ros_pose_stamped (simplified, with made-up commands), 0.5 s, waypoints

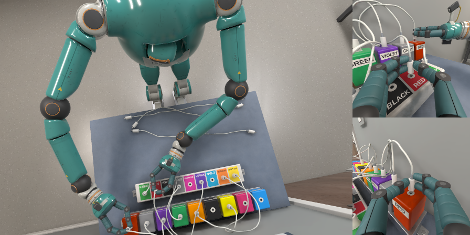R 761 -260 139, 77 64 0, 64 -76 10, 6, tips 0 -11 145, 12 11 146, -12 13 147. L 657 -138 80, 77 -64 0, -64 -76 -10, 7, tips 0 11 145, 12 -12 146, -12 -14 146. Base. Camera 618 -48 992, -26 5 -97, 18 98 0
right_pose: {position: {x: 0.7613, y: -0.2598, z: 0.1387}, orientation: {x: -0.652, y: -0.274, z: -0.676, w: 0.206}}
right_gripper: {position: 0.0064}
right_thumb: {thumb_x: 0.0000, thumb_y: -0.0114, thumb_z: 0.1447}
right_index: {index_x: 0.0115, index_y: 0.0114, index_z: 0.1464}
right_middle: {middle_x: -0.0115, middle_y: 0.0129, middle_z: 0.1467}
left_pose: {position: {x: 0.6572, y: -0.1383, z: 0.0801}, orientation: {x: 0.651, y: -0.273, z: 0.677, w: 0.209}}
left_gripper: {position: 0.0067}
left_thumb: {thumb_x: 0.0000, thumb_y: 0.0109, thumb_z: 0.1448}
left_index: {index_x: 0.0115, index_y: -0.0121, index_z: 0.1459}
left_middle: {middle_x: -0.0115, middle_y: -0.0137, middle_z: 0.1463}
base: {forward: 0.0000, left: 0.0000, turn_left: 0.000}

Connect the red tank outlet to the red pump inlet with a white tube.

right_pose: {position: {x: 0.7611, y: -0.2593, z: 0.1244}, orientation: {x: -0.654, y: -0.275, z: -0.674, w: 0.206}}
right_gripper: {position: 0.0000}
right_thumb: {thumb_x: 0.0000, thumb_y: 0.0050, thumb_z: 0.1366}
right_index: {index_x: 0.0115, index_y: -0.0008, index_z: 0.1413}
right_middle: {middle_x: -0.0115, middle_y: -0.0023, middle_z: 0.1406}
left_pose: {position: {x: 0.6569, y: -0.1385, z: 0.0662}, orientation: {x: 0.652, y: -0.276, z: 0.676, w: 0.206}}
left_gripper: {position: 0.0000}
left_thumb: {thumb_x: 0.0000, thumb_y: -0.0059, thumb_z: 0.1365}
left_index: {index_x: 0.0115, index_y: 0.0000, index_z: 0.1412}
left_middle: {middle_x: -0.0115, middle_y: 0.0009, middle_z: 0.1405}
base: {forward: -0.0002, left: 0.0000, turn_left: 0.000}
